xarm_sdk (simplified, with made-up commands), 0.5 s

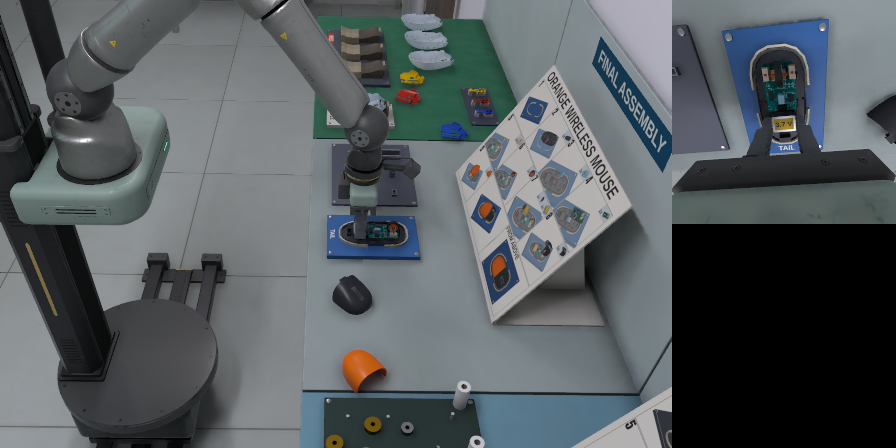R 562 -127 834, 0 0 -100, 0 -100 0, 30. Base. Camera 494 -1045 1648, 2 75 -66, 100 0 2
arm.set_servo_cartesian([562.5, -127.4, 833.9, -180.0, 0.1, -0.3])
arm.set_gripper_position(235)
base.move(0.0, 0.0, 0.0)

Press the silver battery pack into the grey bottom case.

arm.set_servo_cartesian([562.9, -127.4, 813.7, -180.0, 0.1, -0.3])
arm.set_gripper_position(192)
base.move(0.0, 0.1, 0.0)
